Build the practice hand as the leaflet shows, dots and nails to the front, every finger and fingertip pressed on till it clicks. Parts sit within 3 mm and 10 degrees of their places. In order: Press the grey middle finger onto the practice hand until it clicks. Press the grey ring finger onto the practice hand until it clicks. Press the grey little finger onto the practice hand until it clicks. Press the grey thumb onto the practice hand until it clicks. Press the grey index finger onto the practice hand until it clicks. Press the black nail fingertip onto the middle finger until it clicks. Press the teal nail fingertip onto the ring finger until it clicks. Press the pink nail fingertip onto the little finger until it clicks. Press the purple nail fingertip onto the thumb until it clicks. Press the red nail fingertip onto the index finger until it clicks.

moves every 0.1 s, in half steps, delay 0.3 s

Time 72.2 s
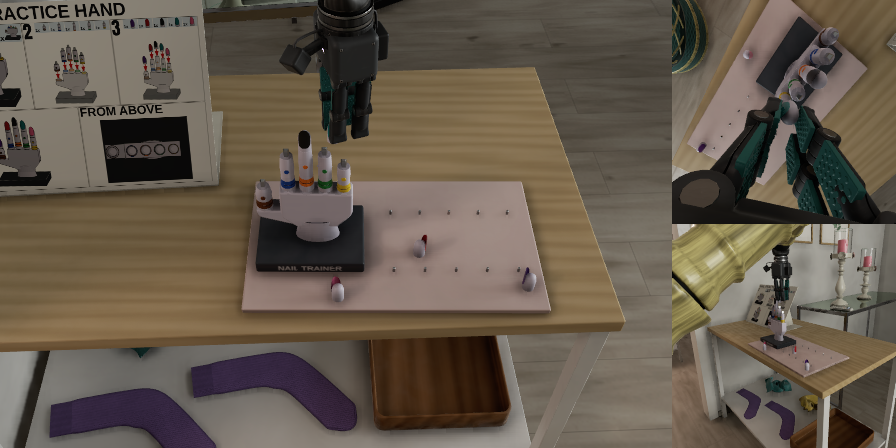C548 R501657436501600499467501594017e610578388

hold
hold
hold
R500504500
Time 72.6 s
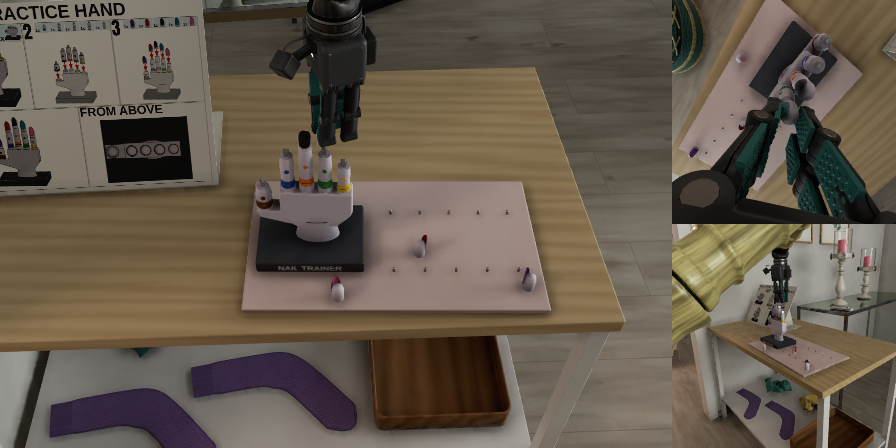C548 R499660437500600499466501594017e607580389

R500508500
R501508498
R499506497
R498508499500502500500
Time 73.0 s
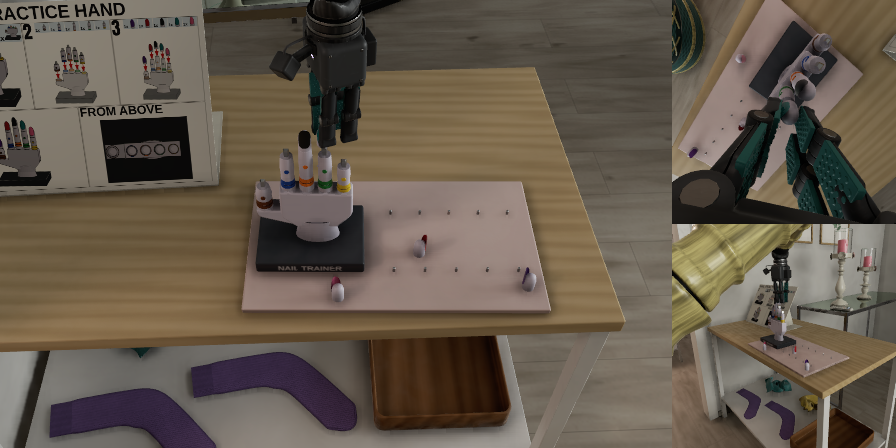C548 R499660437500600499466501594017e607580389

R500510500
R500514500
R498518499
R498520499
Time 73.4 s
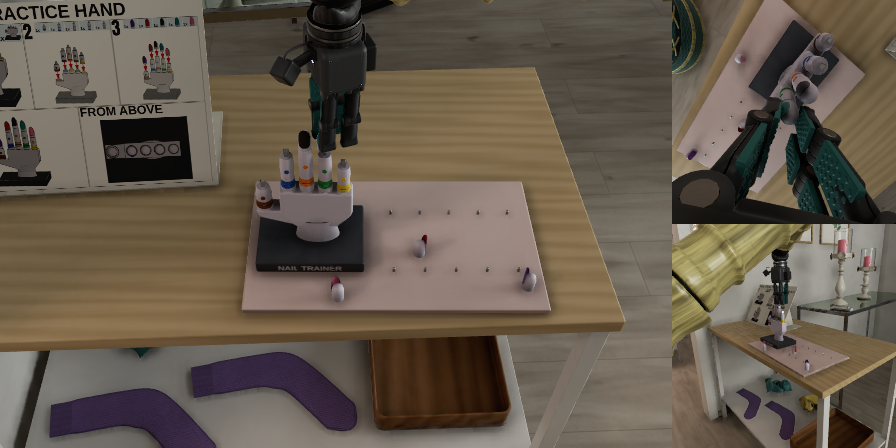C548 R499662437500600499467501594017e607580389

R498522499
hold
R498514499
hold
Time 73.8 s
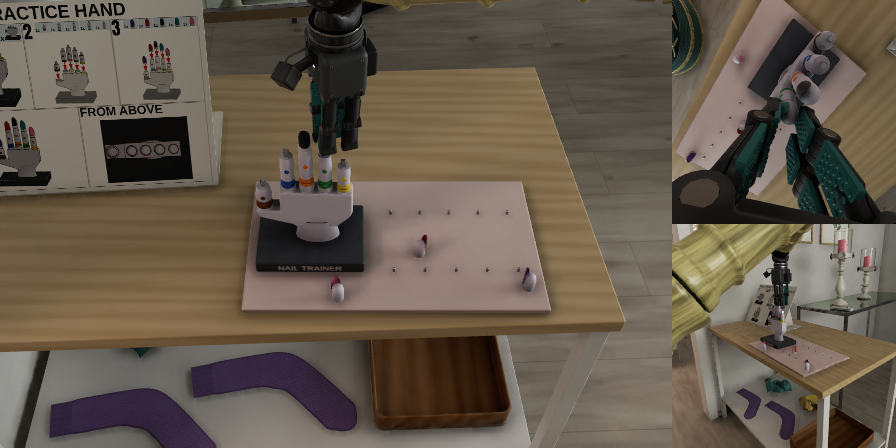C548 R499664437499600500467500595017e607581390

hold
R498506499
R498500499501500498510
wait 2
R500498500
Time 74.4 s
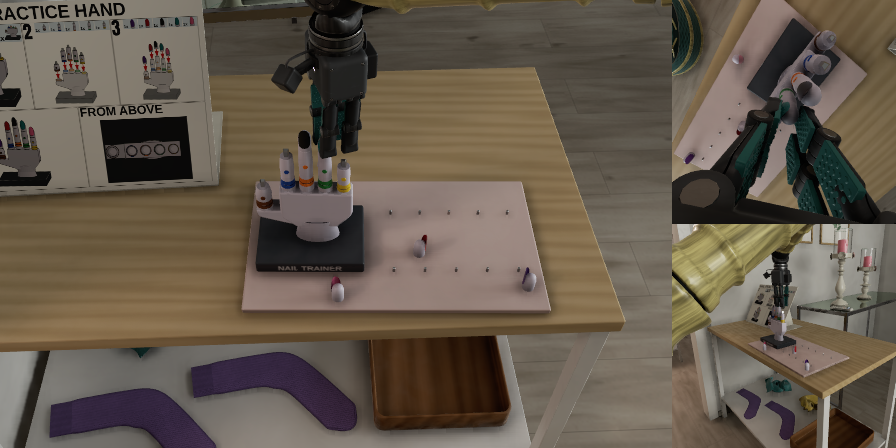C548 R499664437499600499467500595018e607580389

hold
hold
hold
R500486500e504502501
R501470498
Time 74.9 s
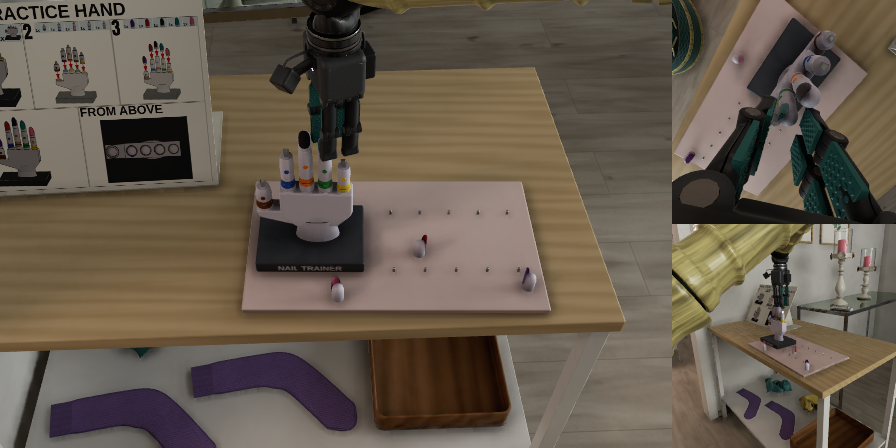C548 R499664437500600500467500594027e607580389

R501450496
R499436491500498500500
R495444469
R492466445500496500500e511476485
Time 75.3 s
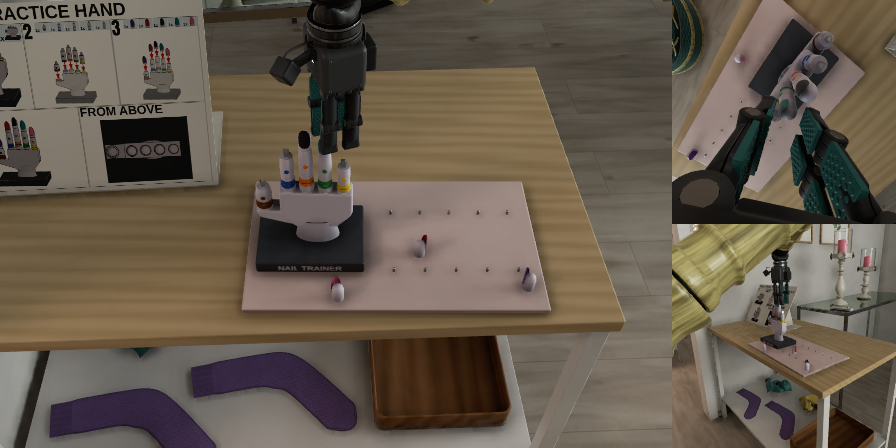C548 R499658437500600500467500595027e608579388

R491504422500494500500e514484490
R492540413500492500500e510492495
R490572419498490499500e501504503
R492590434498490499500e494514511
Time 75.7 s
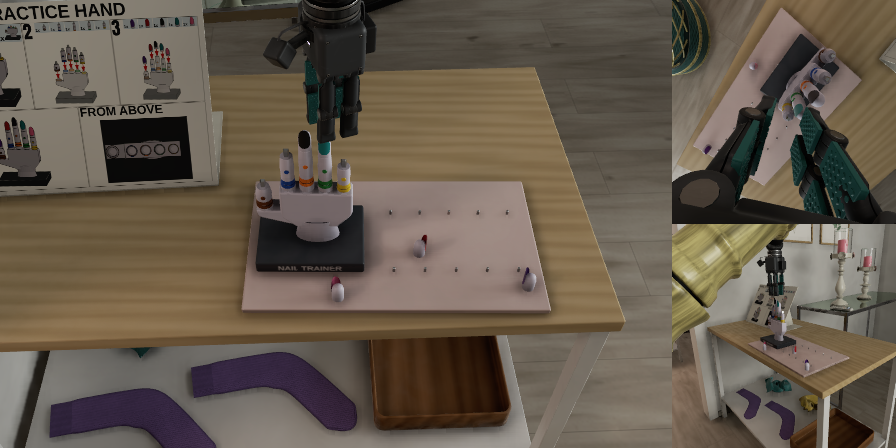C548 R498652426500600500465500593027e610574385

R493602449500490500500e488524517
R495606463500490500500e485530520
R498610474500490500500e482536524
R497610482500492500500e479540525
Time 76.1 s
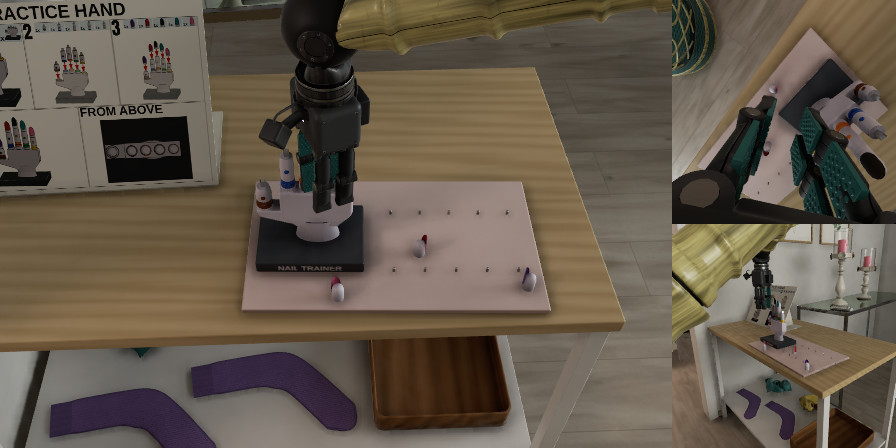C548 R496670411500600500458500591027e609576386

R497598491499494502500
R499580496
R501556498500498500500
R500534500
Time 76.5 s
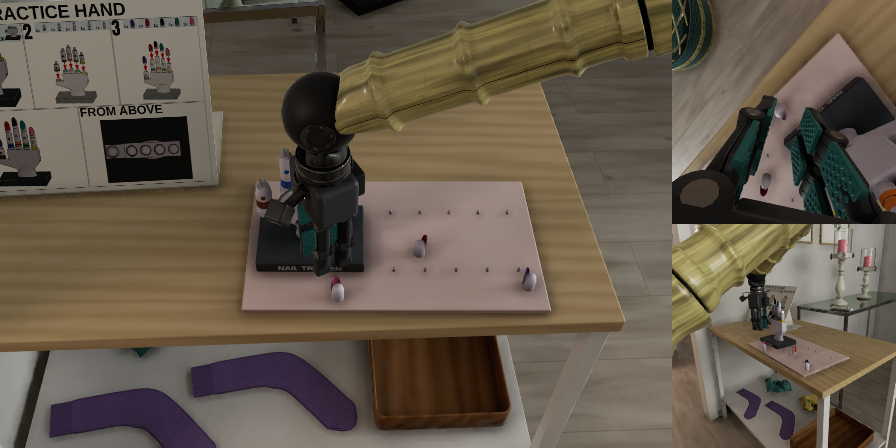C548 R496690407500600500453500588027e605582390

R500516500
hold
hold
hold
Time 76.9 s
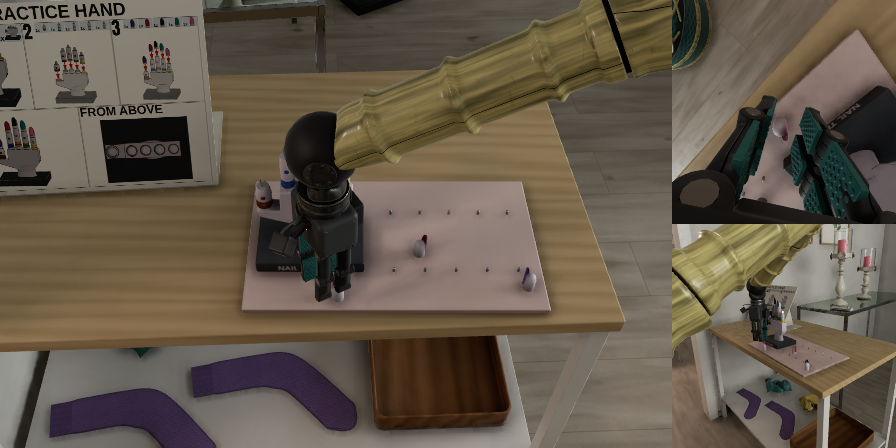C548 R496701407500600500452500587027e601587393

R500504500
R501510503
R501518503e501514509
R500524500
R500526500
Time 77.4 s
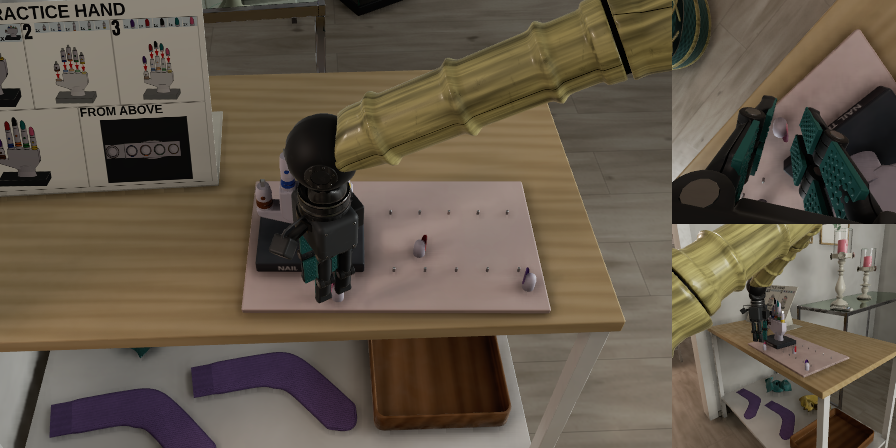C548 R496702407500600500452500587027e601587393

R500524500
R498518499
R500514500
R500508500
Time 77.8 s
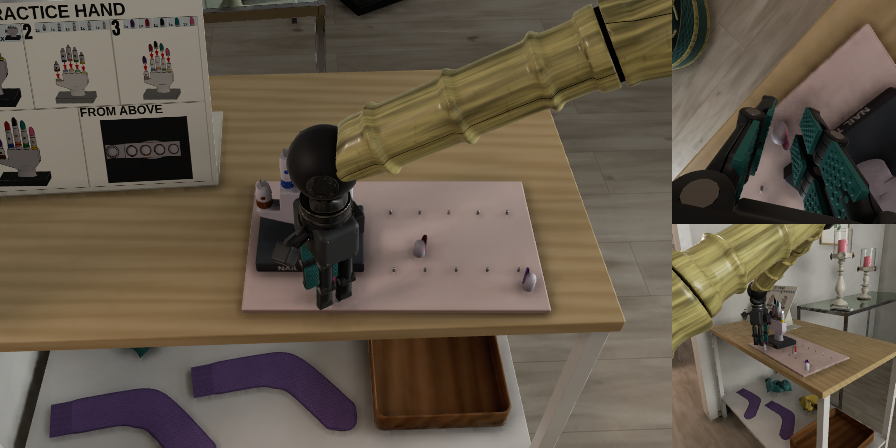C548 R496706407500600500451500587027e601589394

hold
hold
R500500500500500500473
hold
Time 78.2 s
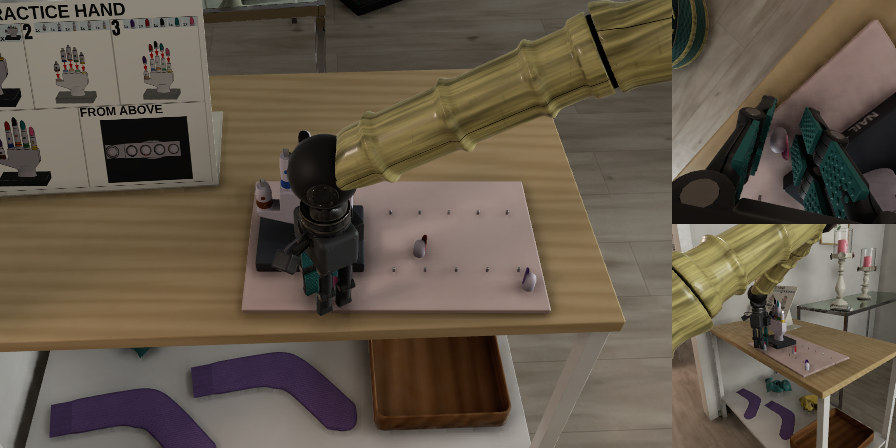C548 R496710407500600500452500587027e599591395

hold
hold
hold
hold
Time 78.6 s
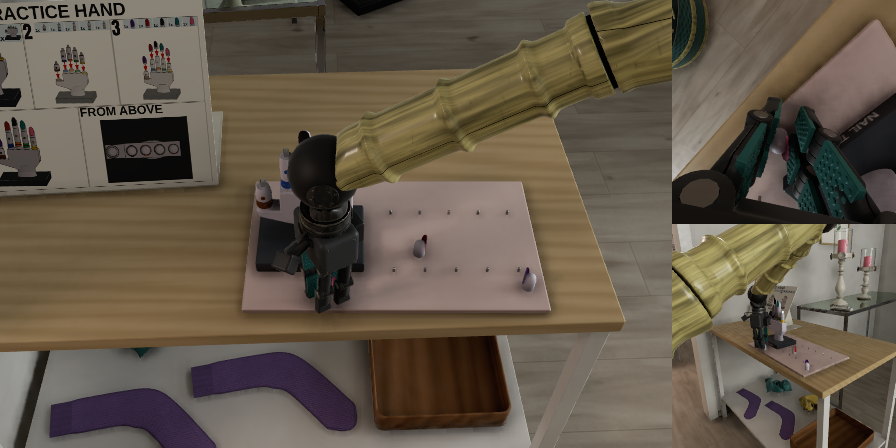C548 R496710407500600500452500587017e599591395

R501484498
R500466500500504500500
R502440507500524500500e516472484
R505426512500546500500e517460478
R506426514500568500500e510448470
R505438516500584500500e498444466
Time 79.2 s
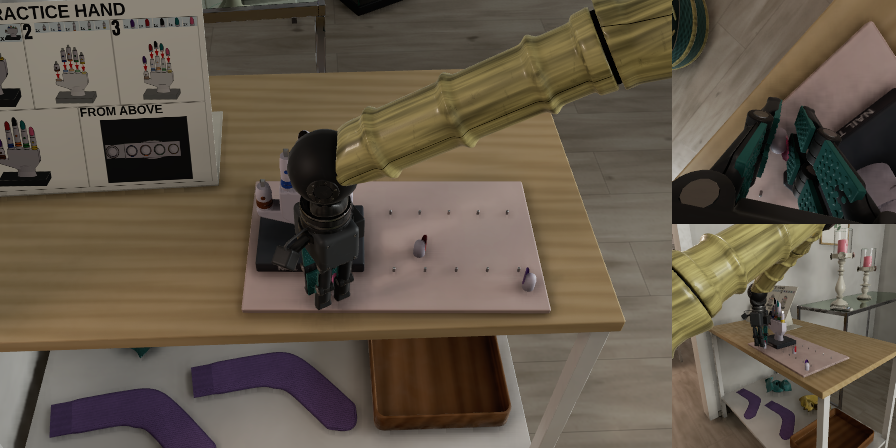C548 R496705407500600500454500589017e601587393

R505448516500590500500e493448464
R505450516500590500500e491448462
R507448517500590500500e490448459
R507448519500590500500e486448458
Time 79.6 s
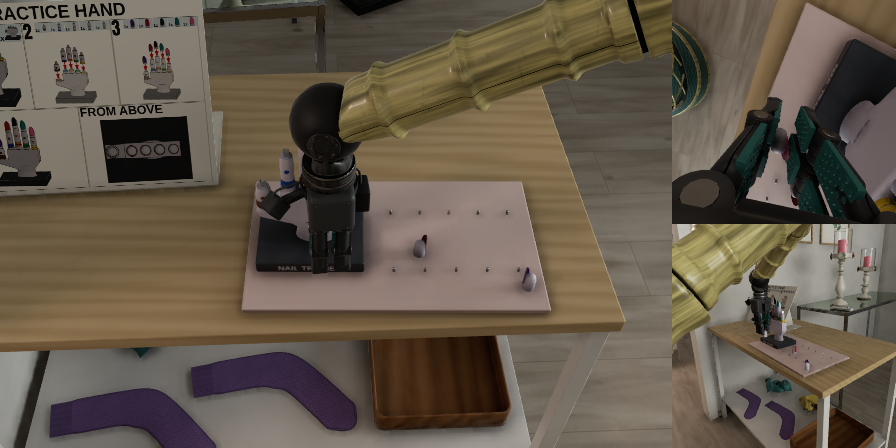C548 R497690411500600500506500600017e602576386

R507450519500590500500e482450457
R507450519500590500500e482452457
R507450519500590500500e479454453
R507450519500592500500e477456453
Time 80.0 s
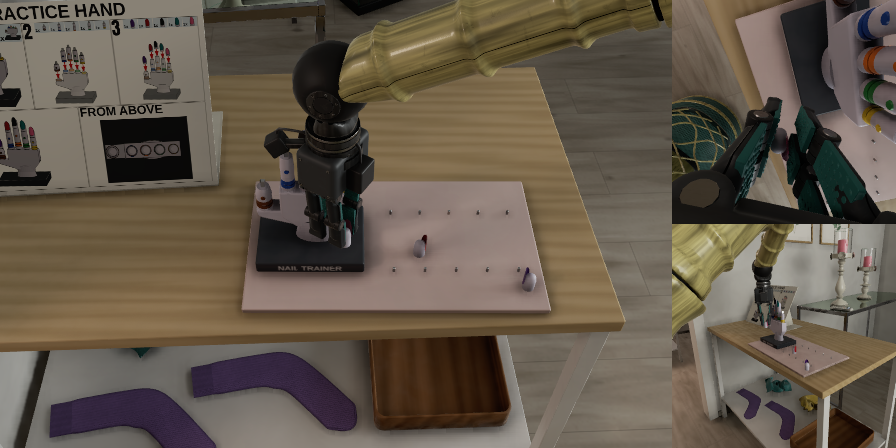C548 R499679415500600500567500574017e599565377

R506452521500592500500
R508452521500590500500
R508452521500590500500e471464453
R510452522500590500500e470468455
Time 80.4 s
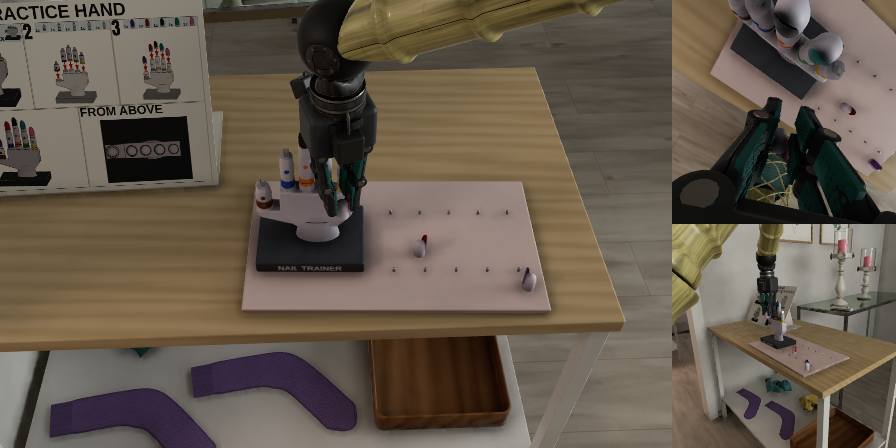C548 R500669419500600500599500514017e595556367

R510454526500590500500e468472456
R509456526500590500500e463476457
R508456528500590500500e461480458
R511464531500588500500e459486464
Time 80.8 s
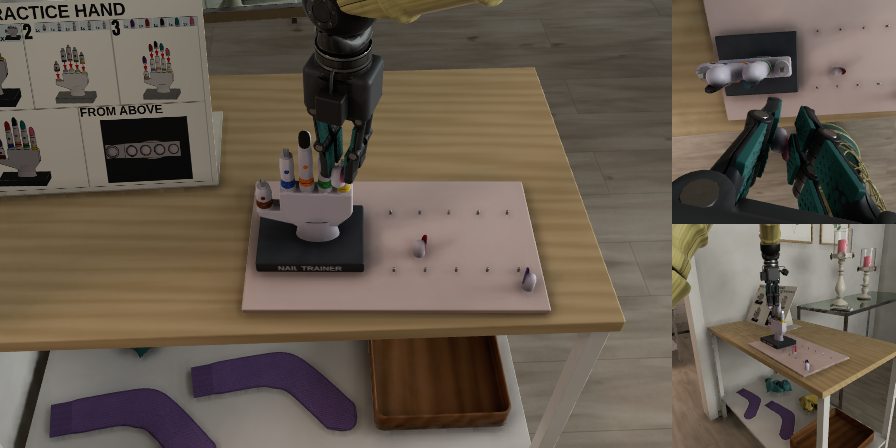C548 R502659424500600499586499449017e588549357

R512482533500580500500e460494475
R511508533500568500500e461504490
R509544526500554500500
R504568514502540501500
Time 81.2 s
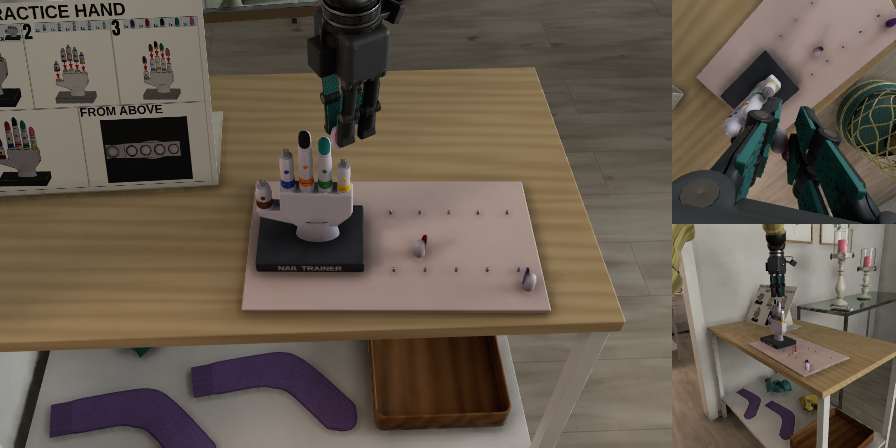C548 R505650431500600499537499407017e580546350

R501562504503520499500
R500540500
R503518499500500500500
hold
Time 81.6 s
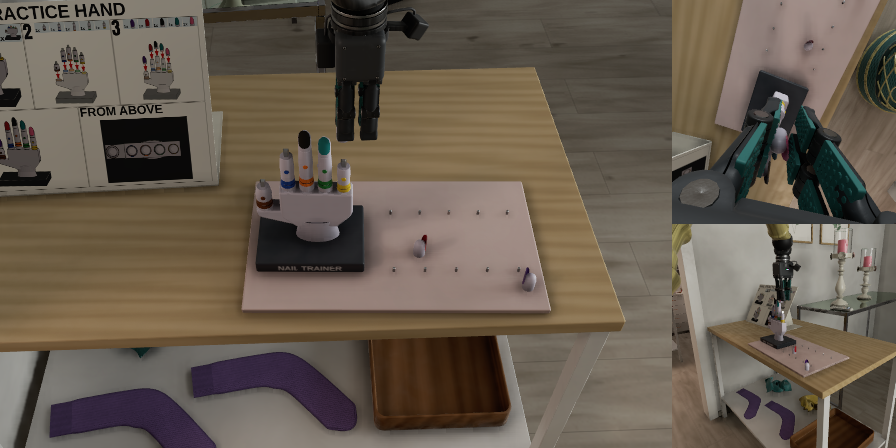C548 R506660435500600499501499400017e572549351

hold
R498498499
R498500499
R499504502
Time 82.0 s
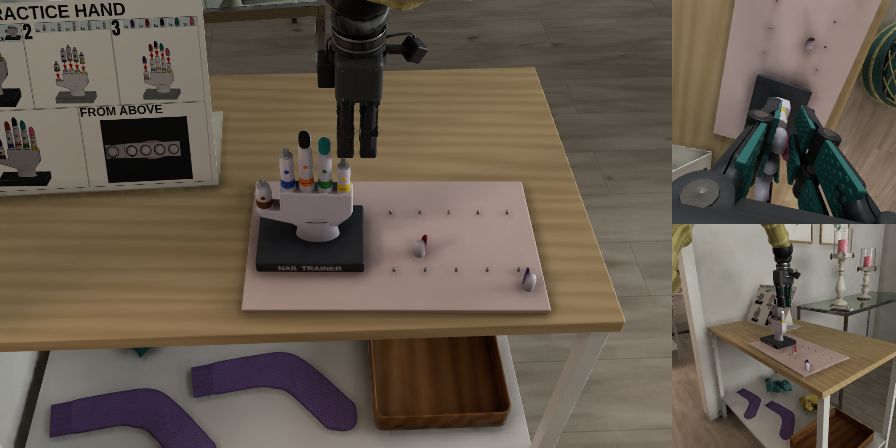C548 R506664435500600499500499400017e572549352

R499506502
R500508500
R500508500
R500508500
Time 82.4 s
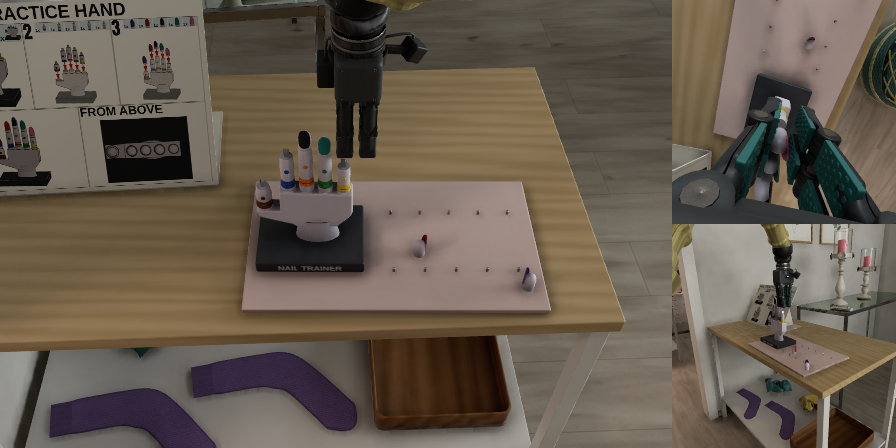C548 R506664435500600499500499400017e572549352

R498508499
R499510497
R501510498
R500512500e507506511
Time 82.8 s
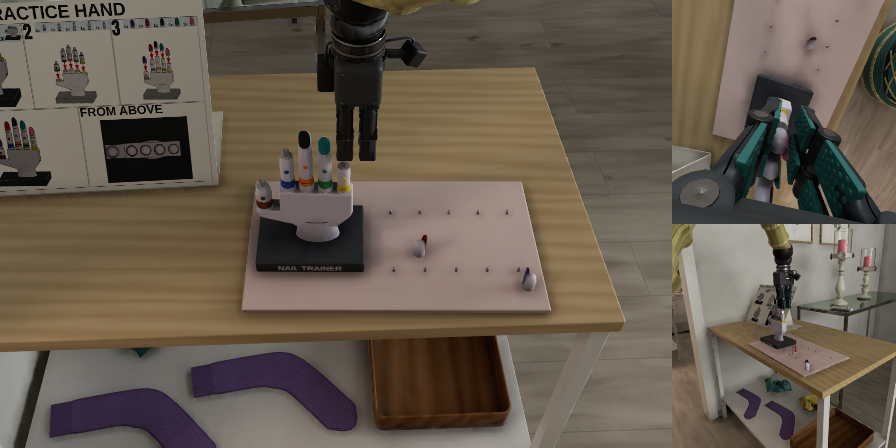C548 R506666436500600499500499400017e571550352

R500518500e506508513
R500520500e499506508
R500522500e494506506
R498520499e494506506
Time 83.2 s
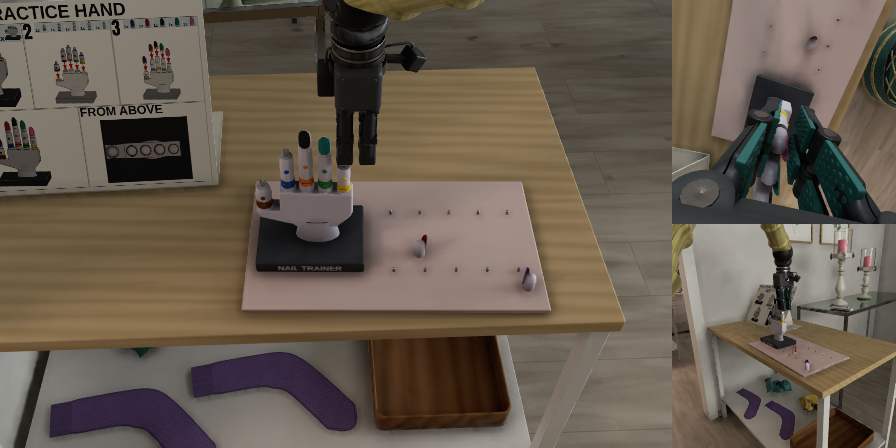C548 R506668435500600499500499400017e572551353

R498514499e497506503
R498514499498500499500e495506503
hold
hold
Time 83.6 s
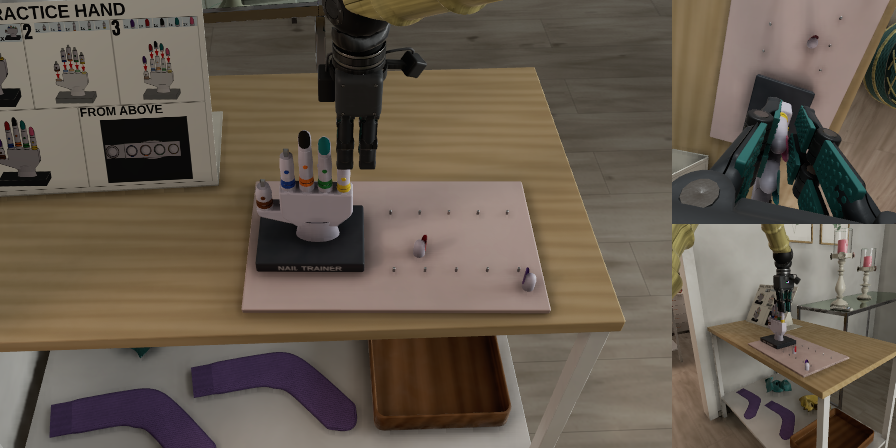C548 R506670435499600500500500400017e572551354

hold
R498506499
R498500499499500497510
R498498499501500498509
R500498500500500500500
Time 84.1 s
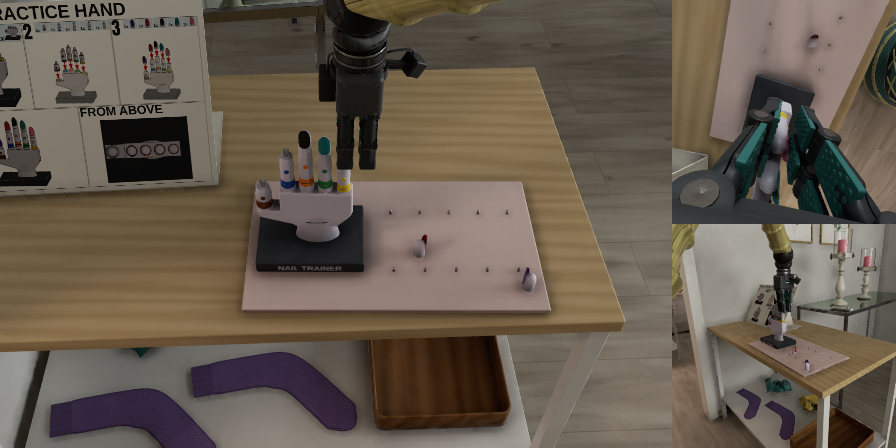C548 R506670435499600499501499400017e572551354

hold
hold
hold
hold
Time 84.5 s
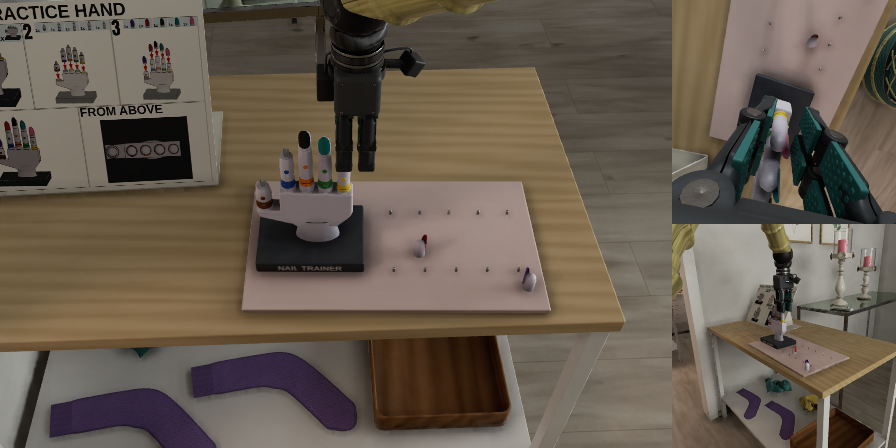C548 R506669435500600499501499400026e572551354

hold
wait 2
R499486497
R501472498
R503458499
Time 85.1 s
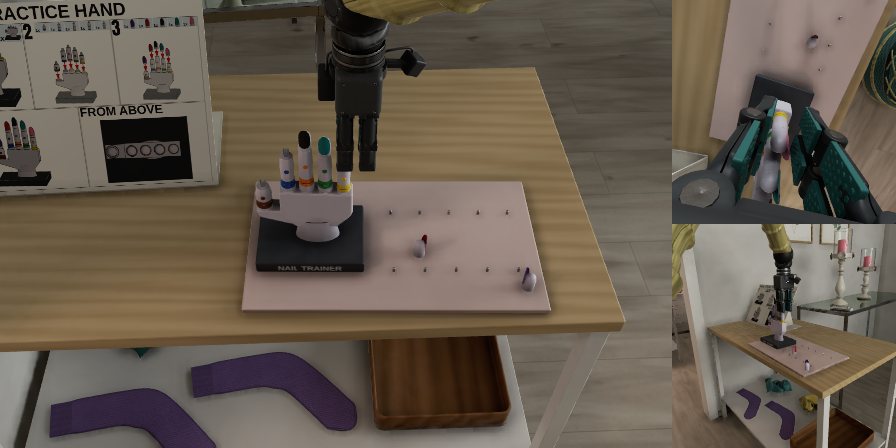C548 R506670436500600499501499400026e572551354

R509454497
R530470491500494500500
R555496484500488500500e549478492
R579524477500476500500e568480503
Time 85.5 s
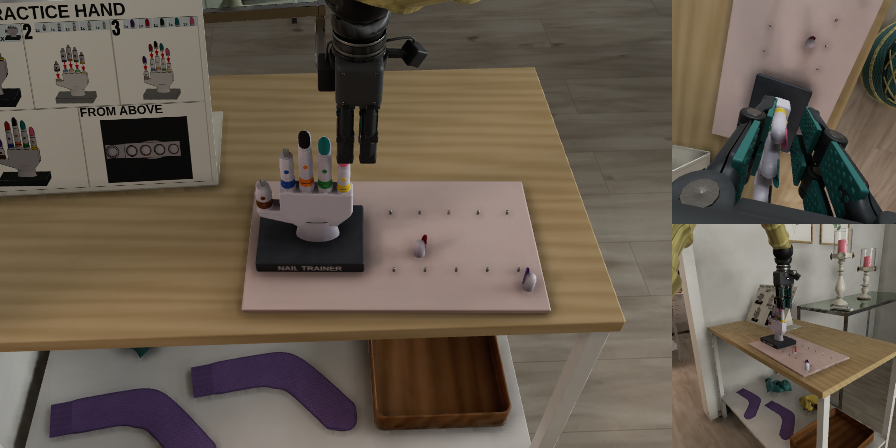C548 R506663435500600499501499400026e574548351

R590540474500462500500e580484507
R595552472501456498500e584492512
R593554473501454498500
R593558473501452498500
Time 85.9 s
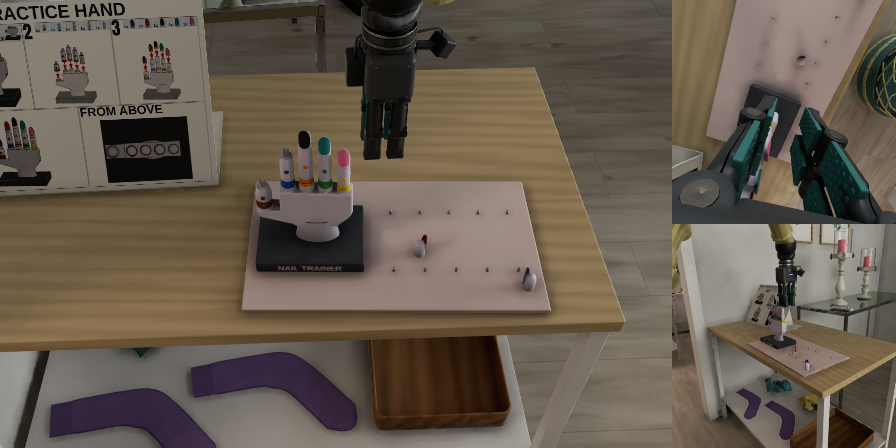C548 R520664431499600499514499401026e587544351

R593560473500452500500
R591562472500452500500e583512522
R588562474501452498500e581516524
R586566475501452498500
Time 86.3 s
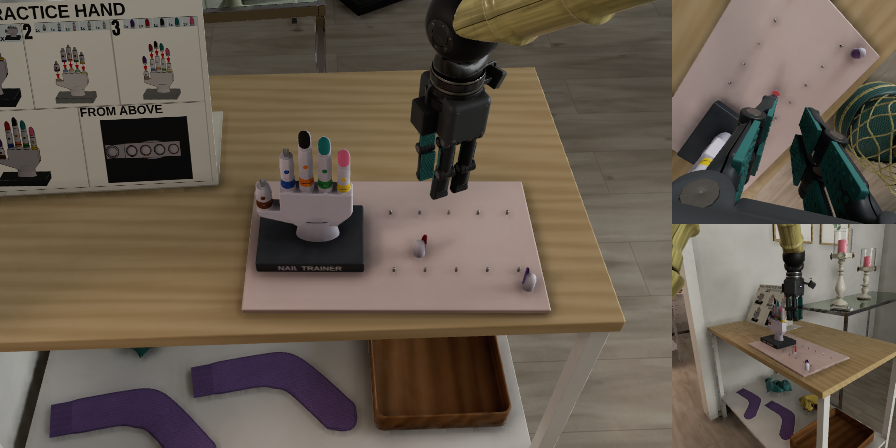C548 R537674427500600500543500410026e600544353

R584566474501456498500
R574560478500466500500
R560552481500478500500
R539540489501490498500e521514513
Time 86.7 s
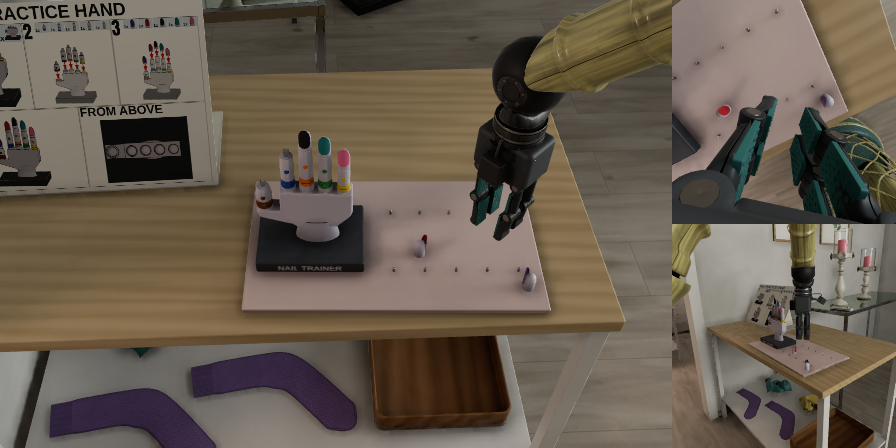C548 R559690420500600500575500434026e621548359

R521526492501496498500e507510511
R508512496e501504504
Re497500501
hold
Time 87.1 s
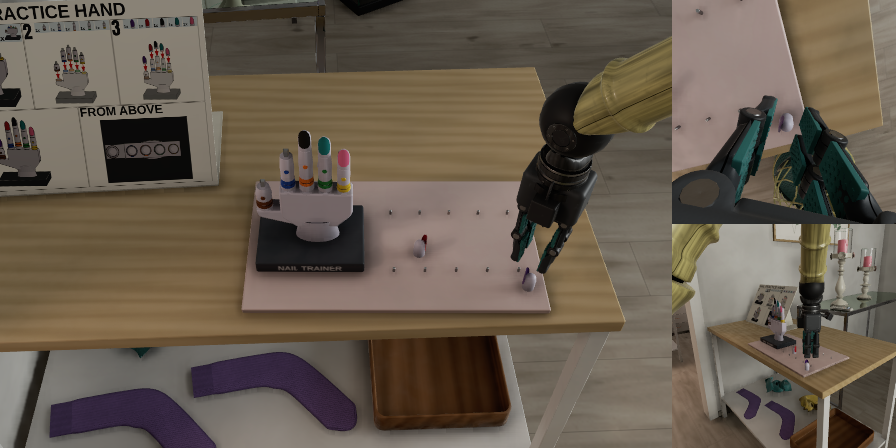C548 R570700417500600500584500446026e628551362

hold
R500504500
R500510500500502500500
R498518499
